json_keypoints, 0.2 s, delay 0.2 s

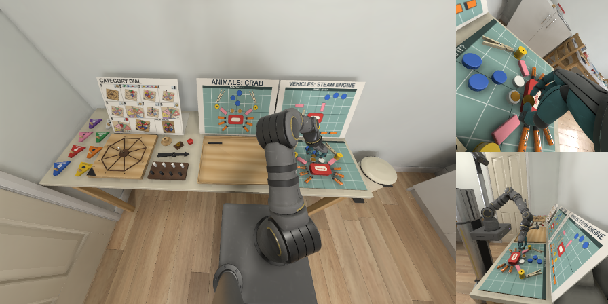R 431 -246 62, 0 0 -100, -32 -95 0, 9, tips 14 23 91, 15 53 92, 6 37 57. Base. Camera 11 162 700, 56 2 -83, 4 -100 0
{"arm": {"points": [431.1, -247.0, 181.8, 435.2, -232.7, 61.8, 425.9, -260.2, 61.7], "thumb": [14.4, 23.1, 91.1], "index": [15.2, 52.7, 91.8], "middle": [5.5, 36.8, 57.1]}, "base": [0.0, 0.0, 0.000]}

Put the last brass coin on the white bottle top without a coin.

{"arm": {"points": [434.9, -310.6, 157.5, 440.7, -299.0, 37.5, 428.4, -322.0, 37.5], "thumb": [14.4, 24.7, 90.3], "index": [15.6, 49.7, 90.6], "middle": [5.5, 36.8, 57.0]}}
